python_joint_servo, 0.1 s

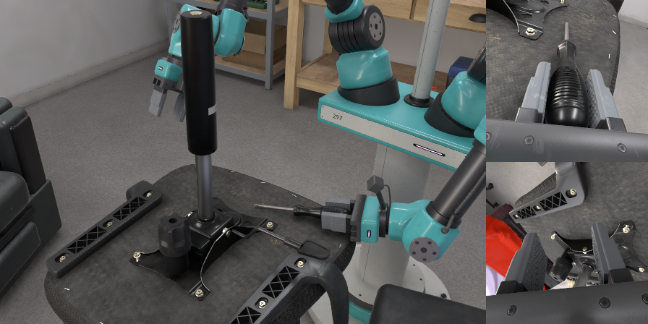R joints -2 34 109 -69 21 -18, 713 -260 973, 48 -1 -88, -86 21 -47, 49. L joints 14 58 103 92 63 13, 592 101 810, 39 -91 -11, -92 -40 1, 34. Camera 1319 519 1450, -63 -57 -53, -67 74 0
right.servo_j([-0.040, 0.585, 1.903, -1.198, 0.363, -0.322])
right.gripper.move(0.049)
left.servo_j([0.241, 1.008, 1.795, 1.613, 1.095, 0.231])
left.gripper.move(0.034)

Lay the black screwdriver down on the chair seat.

left.servo_j([0.240, 1.009, 1.794, 1.611, 1.094, 0.238])
left.gripper.move(0.000)
